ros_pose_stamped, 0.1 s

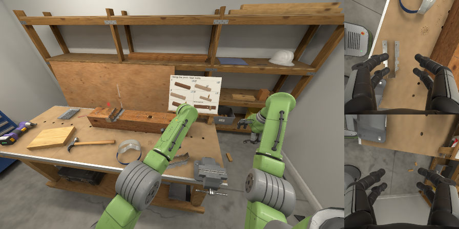R 533 -429 264, 26 0 -97, 97 0 26, 70, tips 18 -43 146, 18 43 146, -18 43 146, -18 -43 146. L 559 -27 195, 16 26 -95, 97 15 21, 56, tips 18 36 147, 18 -36 146, -18 -36 146, -18 36 146. Base. Camera 121 -10 747, 78 -4 -62, -5 -100 0
right_pose: {position: {x: 0.5328, y: -0.4294, z: 0.2645}, orientation: {x: 0.701, y: 0.701, z: 0.092, w: 0.092}}
right_gripper: {position: 0.0698}
right_thumb: {thumb_x: 0.0184, thumb_y: -0.0427, thumb_z: 0.1456}
right_index: {index_x: 0.0184, index_y: 0.0431, index_z: 0.1455}
right_middle: {middle_x: -0.0184, middle_y: 0.0431, middle_z: 0.1455}
right_ring: {ring_x: -0.0184, ring_y: -0.0431, ring_z: 0.1456}
left_pose: {position: {x: 0.5586, y: -0.0273, z: 0.1949}, orientation: {x: -0.633, y: -0.758, z: -0.155, w: 0.021}}
left_gripper: {position: 0.0556}
left_thumb: {thumb_x: 0.0184, thumb_y: 0.0358, thumb_z: 0.1468}
left_index: {index_x: 0.0184, index_y: -0.0357, index_z: 0.1465}
left_middle: {middle_x: -0.0184, middle_y: -0.0357, middle_z: 0.1465}
left_ring: {ring_x: -0.0184, ring_y: 0.0357, ring_z: 0.1465}
base: {forward: 0.0000, left: 0.0000, turn_left: 0.000}

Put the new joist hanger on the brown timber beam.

right_pose: {position: {x: 0.5321, y: -0.4287, z: 0.2651}, orientation: {x: 0.701, y: 0.701, z: 0.092, w: 0.093}}
right_gripper: {position: 0.0703}
right_thumb: {thumb_x: 0.0184, thumb_y: -0.0430, thumb_z: 0.1458}
right_index: {index_x: 0.0184, index_y: 0.0433, index_z: 0.1456}
right_middle: {middle_x: -0.0184, middle_y: 0.0433, middle_z: 0.1456}
right_ring: {ring_x: -0.0184, ring_y: -0.0433, ring_z: 0.1456}
left_pose: {position: {x: 0.5579, y: -0.0266, z: 0.1952}, orientation: {x: -0.633, y: -0.758, z: -0.154, w: 0.020}}
left_gripper: {position: 0.0560}
left_thumb: {thumb_x: 0.0184, thumb_y: 0.0357, thumb_z: 0.1467}
left_index: {index_x: 0.0184, index_y: -0.0358, index_z: 0.1469}
left_middle: {middle_x: -0.0184, middle_y: -0.0358, middle_z: 0.1469}
left_ring: {ring_x: -0.0184, ring_y: 0.0357, ring_z: 0.1469}
base: {forward: 0.0004, left: -0.0142, turn_left: 0.002}
